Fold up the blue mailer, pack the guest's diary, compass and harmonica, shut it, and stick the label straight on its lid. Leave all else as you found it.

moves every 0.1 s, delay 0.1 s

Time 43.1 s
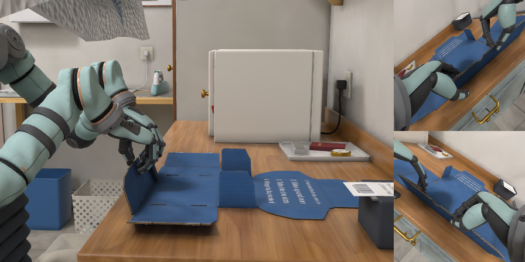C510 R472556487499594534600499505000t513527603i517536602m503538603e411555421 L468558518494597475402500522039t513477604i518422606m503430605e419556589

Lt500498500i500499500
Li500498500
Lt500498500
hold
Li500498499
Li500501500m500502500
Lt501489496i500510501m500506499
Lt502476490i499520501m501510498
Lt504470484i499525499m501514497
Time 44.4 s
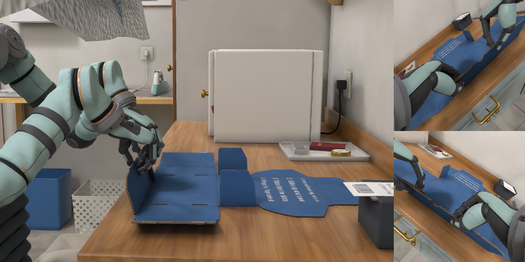C510 R472556487499594534600500505000t513527603i517536602m503538603e411555421 L468558518494597475402500522007t515456597i517434606m504437604e419556589

Lt503478487i500520494m500515496
Lt503477485
Lm501515495
hold
hold
L500500499
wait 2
Lt502477483i500519495
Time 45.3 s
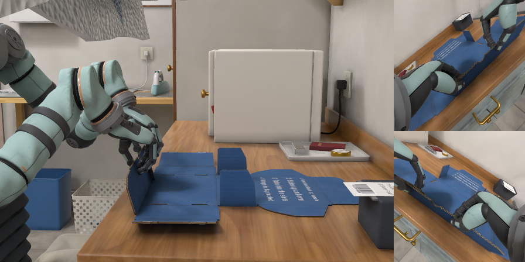C510 R472556487499594534600500505000t513527603i517536602m503538603e411555421 L468557518495597475402500521005t515455600i517436605m504439605e419556589

hold
hold
L500500499
hold
Ri499488492m501489493
hold
hold
R499501501500500500500 L500500499
Lt502476482m500516494
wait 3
L504503499e499503496
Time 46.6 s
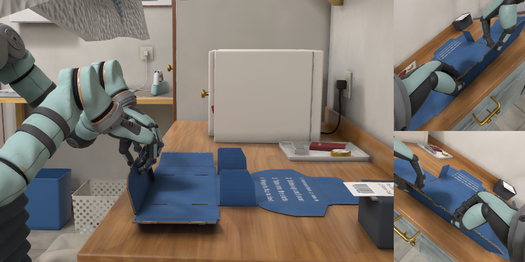C510 R472556487499594534600499505000t513528603i517537602m504538603e411555421 L469557518495597475402500522005t515455600i517436605m503439605e419556589

L507504499
L505504500
Lt503474480i500516496m501514495
hold
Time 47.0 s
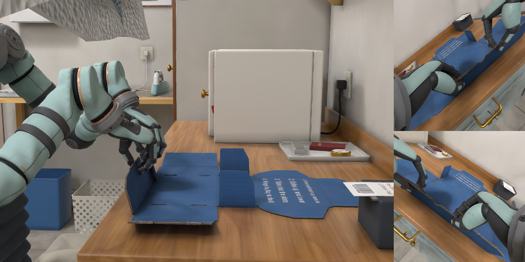C510 R472556487499594534600499504000t513528603i517537602m504539603e411555421 L470558518495597474402501522005t515457600i517438605m503441605e419557588

hold
R499500501t502517494i499493497m500494497
R498499501t500499500i500499500m500499500
R498498501i500501500m500501500
R499497501t500499500i500501500m500502500
R499496501t500499499i500502499m500502499 Lt503473479
